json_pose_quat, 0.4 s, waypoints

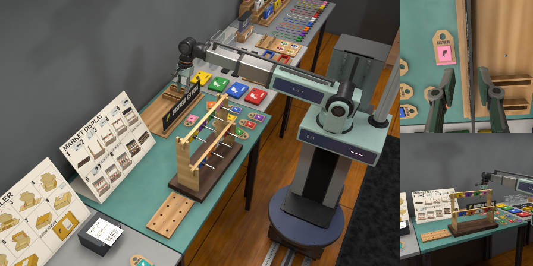R 162 -723 973, 20 -3 -98, -1 -100 3, 30. Base. Camera 1497 107 2148, -64 -35 -68, -48 87 0
{"arm": {"position": [0.162, -0.723, 0.973], "rotation": [0.014, 0.995, -0.005, 0.099], "gripper": 0.030}, "base": [0.000, 0.000, 0.000]}

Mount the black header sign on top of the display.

{"arm": {"position": [0.157, -0.732, 0.885], "rotation": [0.000, 0.995, 0.000, 0.104]}}
